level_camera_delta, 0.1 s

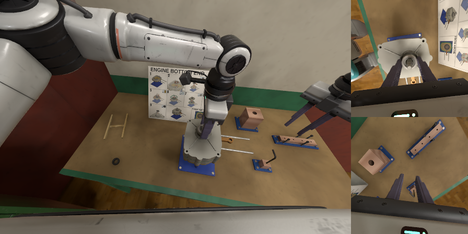R 465 377 256, 0 100 -1, 51 0 -86, 36. L 106 362 238, 0 100 0, 15 0 99, 48. Base. Camera 550, 0 77 63, 100 0 0

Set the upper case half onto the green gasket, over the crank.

R536528507500511500492 L499500500500500500514 B500500500
